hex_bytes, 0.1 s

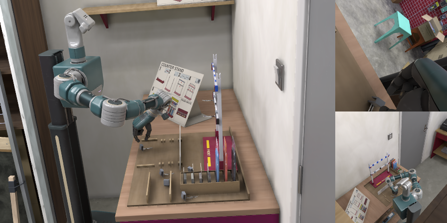R -185 831 1800, -8 97 22, -94 0 -33, 11, tips 15 28 124, 16 65 125, 6 44 75, -10 40 66, -22 39 59. Base. Camera 903, -3 36 93, 100 8 0

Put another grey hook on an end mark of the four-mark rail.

80180284E800800800E0F800800800800800800800800800800800800800800800800800800
